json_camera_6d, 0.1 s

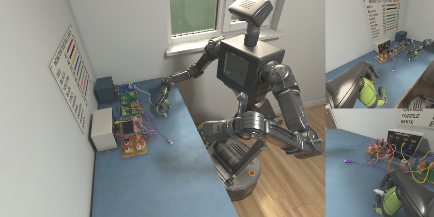R 18 38 1320, 36 91 19, -84 41 -35, 12, tips 18 28 106, 18 66 108, 7 44 74, -10 40 66, -21 39 60. L 198 96 807, 14 34 93, 99 3 -16, 15, tips 17 -26 106, 17 -68 108, 7 -44 74, -10 -40 66, -22 -39 60. Base. Camera 898, -9 -76 -65
{"right": {"position": [0.018, 0.038, 1.320], "rotation": [0.397, 0.030, -0.917, -0.842, 0.408, -0.351], "gripper": 0.012, "thumb": [0.018, 0.028, 0.106], "index": [0.018, 0.066, 0.108], "middle": [0.007, 0.044, 0.074], "ring": [-0.010, 0.040, 0.066], "little": [-0.021, 0.039, 0.060]}, "left": {"position": [0.198, 0.096, 0.807], "rotation": [0.077, -0.941, 0.329, 0.987, 0.026, -0.156], "gripper": 0.015, "thumb": [0.017, -0.026, 0.106], "index": [0.017, -0.068, 0.108], "middle": [0.007, -0.044, 0.074], "ring": [-0.010, -0.040, 0.066], "little": [-0.022, -0.039, 0.060]}, "base": [0.000, 0.000, 0.000]}

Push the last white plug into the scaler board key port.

{"right": {"position": [0.021, 0.046, 1.327], "rotation": [0.396, 0.030, -0.918, -0.843, 0.407, -0.351], "gripper": 0.013, "thumb": [0.018, 0.027, 0.106], "index": [0.018, 0.066, 0.108], "middle": [0.007, 0.044, 0.075], "ring": [-0.010, 0.040, 0.066], "little": [-0.021, 0.039, 0.059]}, "left": {"position": [0.198, 0.096, 0.807], "rotation": [0.077, -0.941, 0.329, 0.988, 0.027, -0.155], "gripper": 0.016, "thumb": [0.017, -0.025, 0.106], "index": [0.017, -0.069, 0.108], "middle": [0.007, -0.044, 0.074], "ring": [-0.010, -0.040, 0.066], "little": [-0.022, -0.039, 0.060]}, "base": [0.000, 0.000, 0.000]}
